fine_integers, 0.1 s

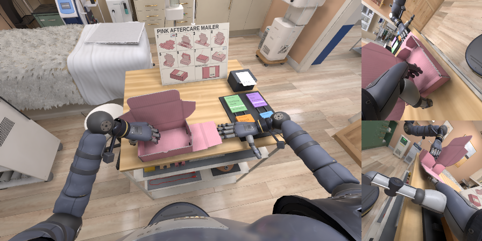R 416 -300 848, 4 31 -95, 13 94 31, 96, tips 122 1 32, 27 144 97, 4 153 102, -17 145 97, -39 125 83. L 428 100 925, 20 6 -98, -2 100 6, 78, tips 15 0 124, 21 -93 126, 4 -93 125, -13 -94 121, -28 -94 107. Base. Head -8 54. Camera 122 -10 1481, 58 -8 -81, -14 -99 0
41582,-29960,84791,2033,30773,4870,9600,12177,76,3162,2713,14356,9714,444,15324,10199,-1750,14486,9731,-3878,12491,8311,42801,10000,92452,-161,29400,949,7777,1470,-31,12435,2073,-9311,12552,393,-9305,12550,-1269,-9420,12123,-2768,-9442,10706,0,0,0,-1412,9441

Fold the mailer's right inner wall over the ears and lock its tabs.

41581,-29957,84807,2033,30772,4883,9600,12173,33,3223,2705,14315,9704,444,15392,10126,-1731,14489,9720,-3875,12503,8291,42410,9619,92222,-534,30761,2036,7765,1475,-41,12437,2070,-9241,12541,396,-9310,12546,-1264,-9369,12160,-2837,-9408,10752,3,1,1,-1408,9438
